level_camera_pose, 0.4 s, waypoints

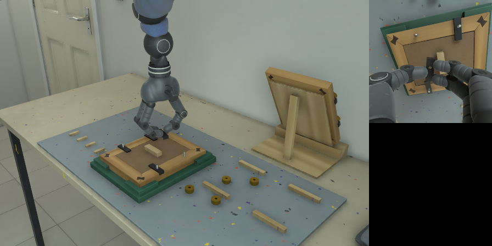R -72 504 959, 0 100 1, -88 0 -47, 9, tips 0 -17 159, 15 14 160, -15 14 160. Base. Camera 614, -1 44 90, 100 1 0
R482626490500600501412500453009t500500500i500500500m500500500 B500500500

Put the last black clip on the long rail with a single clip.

R497633481500600500426500433000t500505497i500496498m500496498
